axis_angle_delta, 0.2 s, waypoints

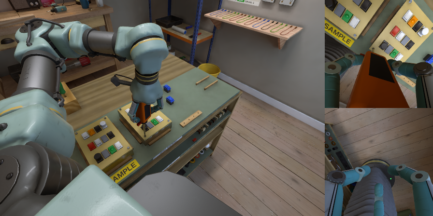R 444 -335 147, 0 0 -100, -89 -46 0, 38, tips 0 -27 146, 23 14 146, -23 13 147. L 342 297 200, 2 14 -99, 57 81 13, 34, tips 0 23 142, 33 -19 146, -13 6 138. Base. Head 36 46. Camera 88 45 582, 57 41 -72, 58 -81 0

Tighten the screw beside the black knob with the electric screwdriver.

right position: 0.0 0.0 0.0; rotation: -0.94 0.35 0.00 0.1; gripper: 3.8; thumb: 0.0 0.0 0.0; index: 0.0 0.0 0.0; middle: 0.0 0.0 0.0
left position: 0.1 0.1 -0.8; rotation: -0.67 -0.73 -0.14 1.0; gripper: 1.9; thumb: 0.0 -1.5 -0.7; index: -4.1 2.4 -2.1; middle: 2.0 -0.2 -1.1
base: 0.0 0.0 0.0
head: -0.1 0.0
